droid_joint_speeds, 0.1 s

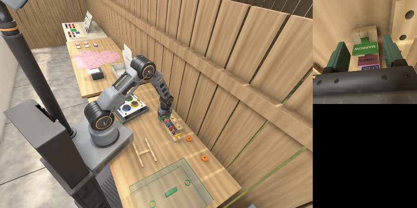R joints 16 47 105 0 27 -81, 484 -125 858, 0 0 -100, 90 -43 0, 64. Torso joints 577. Base. Camera -200 -493 1691, 62 40 -67, 59 -80 6

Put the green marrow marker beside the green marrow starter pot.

[0.00, 0.00, 0.01, 0.00, 0.00, 0.00, 0.57, 0.000, 0.000, 0.000, 0.00]
